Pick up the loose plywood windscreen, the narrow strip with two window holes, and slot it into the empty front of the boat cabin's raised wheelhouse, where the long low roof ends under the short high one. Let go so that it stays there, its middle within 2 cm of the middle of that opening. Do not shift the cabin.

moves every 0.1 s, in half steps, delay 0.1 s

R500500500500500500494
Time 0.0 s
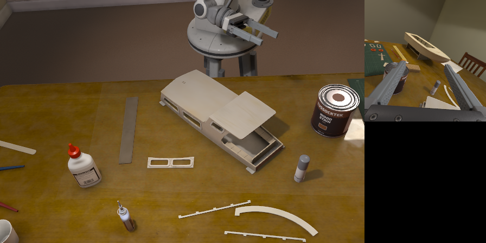C548 R546657467572507431435473429080e510575546

R487504493502502500500
R470508481508506501487
R448516466514510502500
R430526454521514506494
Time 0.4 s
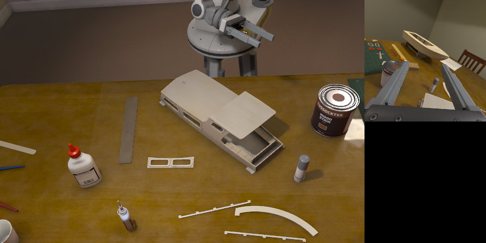C548 R544657465571509430434475429067e510575546

R417536447527520505500
R415540447529522507494
R420544451531524507500
R424546454531524507494
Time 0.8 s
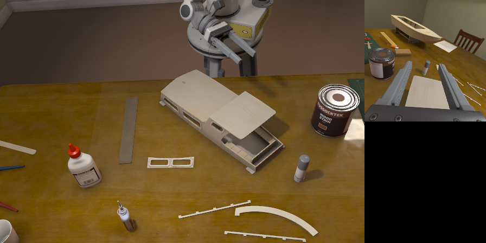C548 R526665454560526425425485435055e507576544

R431544456531524507500
R433544457531522507493
R435546459531522507500
R437548461531524507494
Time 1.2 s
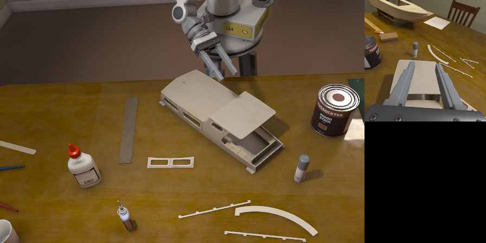C548 R512674445547544424416495445042e506578541

R441548462531524507500
R441548462531524509494
R441550462531524509500
R441550462531524507500
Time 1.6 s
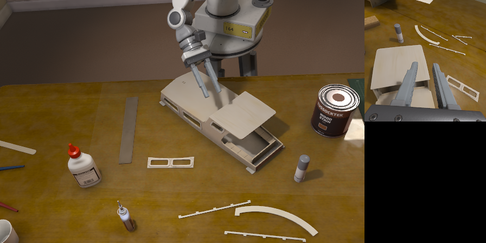C548 R500684437532563429409501459030e505581536

R442552464531524507500
R444554464531522507500
R444558464531524507500
R441562462533524506500
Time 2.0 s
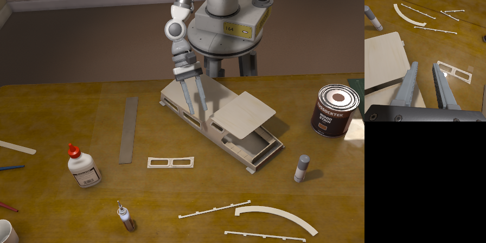C548 R488695430519578440403504474030e506587526

R441564462531524507500e537572419
R441568462531524507500
R441576462531524507500
R437582461529524507500
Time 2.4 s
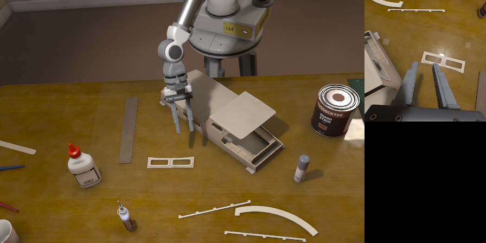C548 R477708422507590457400503491030e513601510

R442582464525520505500
R452574469521516504500
R465562478512510503500
R478546484504506502500
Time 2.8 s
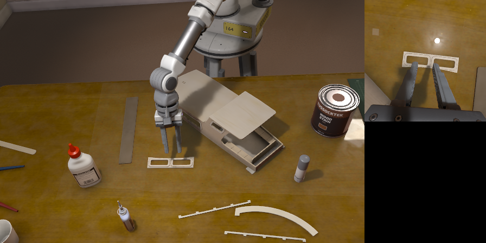C548 R466724415500596473400501504030e512624497

R487524493500502502500
R496508496
hold
hold
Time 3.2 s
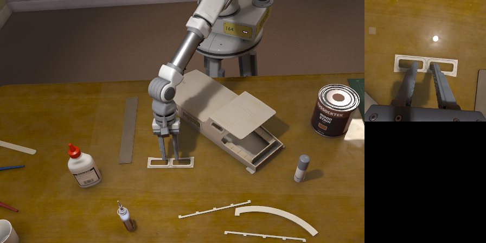C548 R464728414498597474400500505030e509632494

R496512502
R494524503
R494530503500500498500
R498526500
R498520502
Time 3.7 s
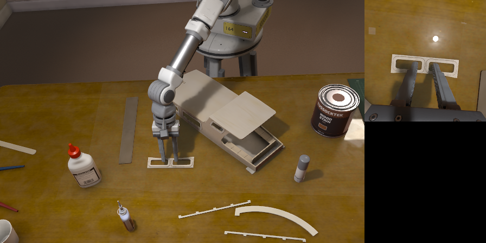C548 R463731414498597474400500505030e508634494

R500514500500500500494
R500508500
R502506498
hold
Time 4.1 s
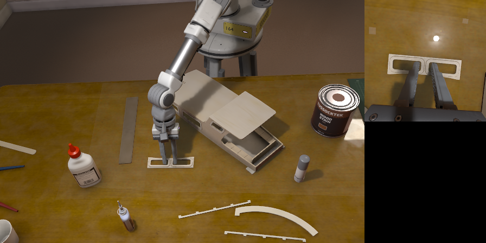C548 R463735415499597474400500505024e508635493

hold
R500502500500500500490
R500502500500500500490
R500502500500500500492
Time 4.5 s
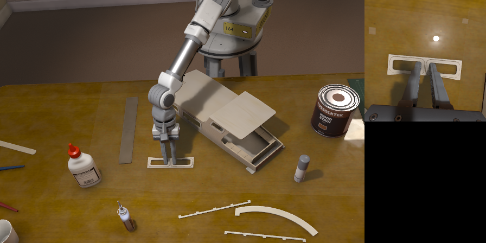C548 R463736414499597474400500505017e508636493

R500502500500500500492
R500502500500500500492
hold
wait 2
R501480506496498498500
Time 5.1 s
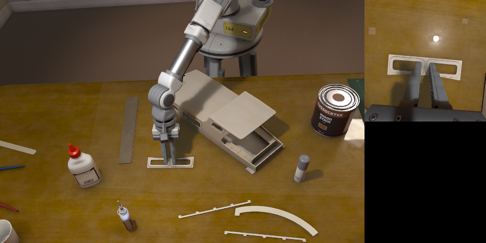C548 R463736414499597474400500505015e508636493

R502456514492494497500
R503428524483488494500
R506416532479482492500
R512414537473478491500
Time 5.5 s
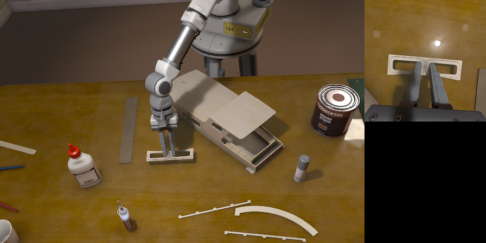C548 R463728417502595468400502501016e507626497

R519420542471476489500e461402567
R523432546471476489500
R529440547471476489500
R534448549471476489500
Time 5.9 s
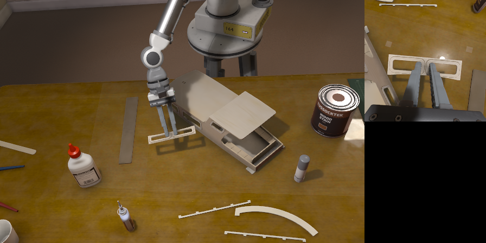C548 R467711426516585449402508483016e499605510

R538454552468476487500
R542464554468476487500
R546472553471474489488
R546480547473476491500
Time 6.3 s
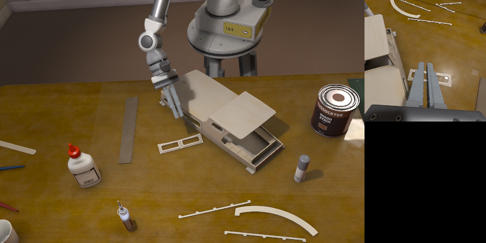C548 R474703436529572437406510468005e490595523

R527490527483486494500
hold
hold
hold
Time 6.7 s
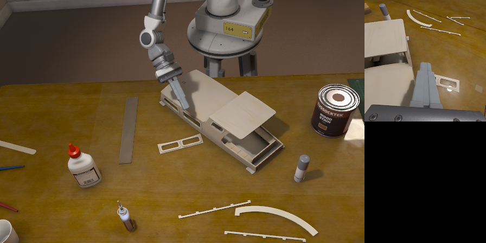C548 R480700442539562432410509457000e486593528

R496512496506502503510
R491526491513504507515
R486538485519506510500
R484544486524508513508
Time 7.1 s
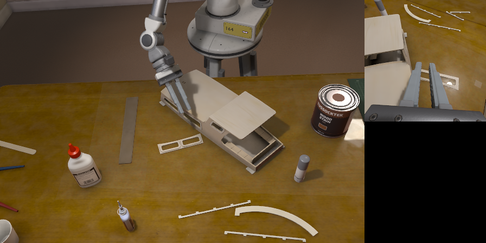C548 R479703441536567435409509459015e487594526

R484544486528508515500
R486542485530508515507
R486544487530510517500
R486544487530510517500
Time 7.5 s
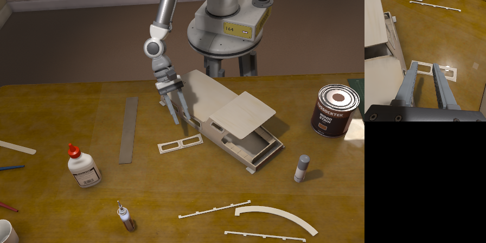C548 R476712438526582448407507465030e492597520

R486544487530510517500
R486544487530508517500
R489544489526508515500
R489544491524508513500
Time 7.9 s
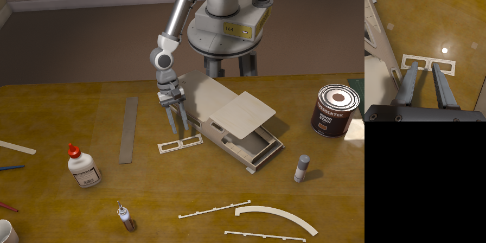C548 R473721435513593465404503472030e503604510

R491538493517506508500
R495528494509504505500
R496516498504502504500
hold
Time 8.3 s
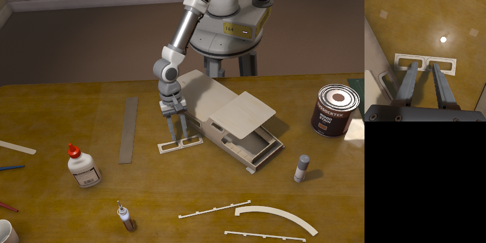C548 R471728434507596475403500476030e509613503

R502502500500500500500
hold
R500500500
R500508500
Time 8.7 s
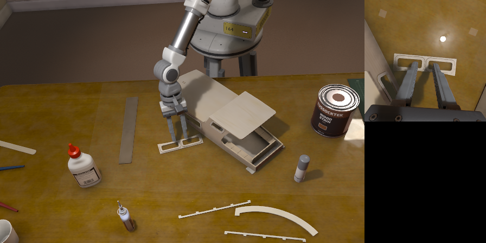C548 R471728434506597475403500476030e509614502

R500520500
R500530500
R500528498
R500524500
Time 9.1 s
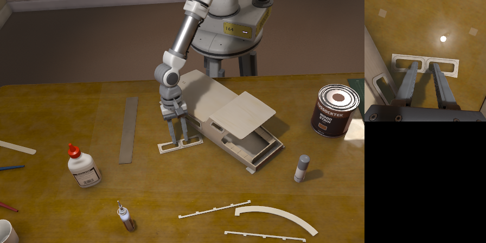C548 R471732434506597475403500476030e509616501

R500518500
R500510500500500500494
R500506500
hold
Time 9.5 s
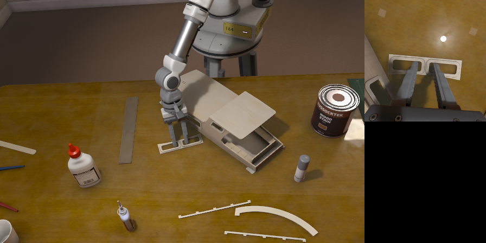C548 R471735434506597475403500476024e508618500

R500502500500500500476
hold
hold
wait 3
R491484493496498498500
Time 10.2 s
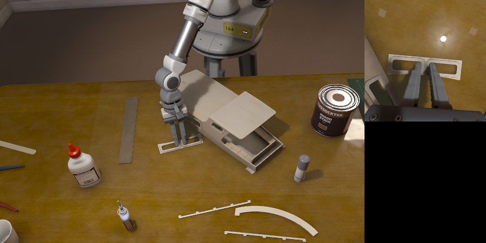C548 R471736434506597475403500476015e508618500

R482462486491496495500
R473434479483492490500
R473418479474488487500
R482412486470486485500
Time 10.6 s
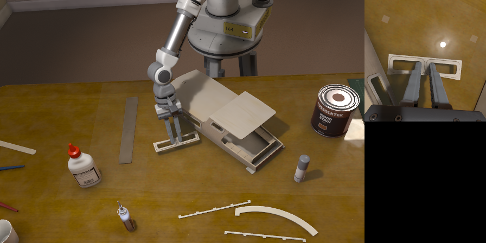C548 R469729432510595470404502473015e503615503

R496416498470484483500
R515424510468484484500
R529432523468484482500e458450559
R544448531468484484500
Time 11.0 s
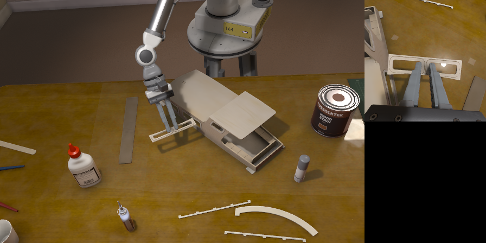C548 R468711431526583450408505461015e492604514

R553462538468482484500
R557474542468482484500
R561482543468482482500
R565490543470482481500
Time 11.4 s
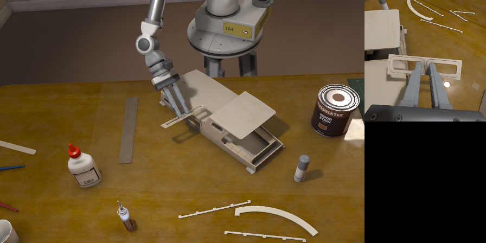C548 R479703439541566437414505450015e485596525

R571498544468482484500
R575504544468482484500
R579510541468484484500
R581518537472486485500
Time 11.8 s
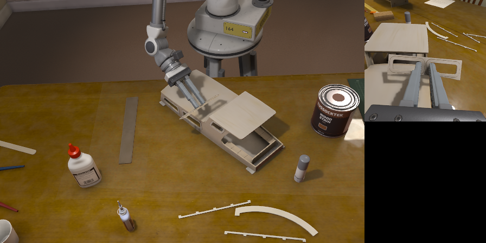C548 R493703448555546430421503439015e477598529

R576522532479488488500e477540478
R563524521487492493500e491530477
R548522511
R531518505
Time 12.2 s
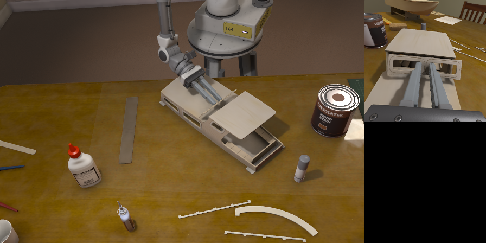C548 R507707453563532429425500434015e472605525

R516512500
hold
R502502500
hold
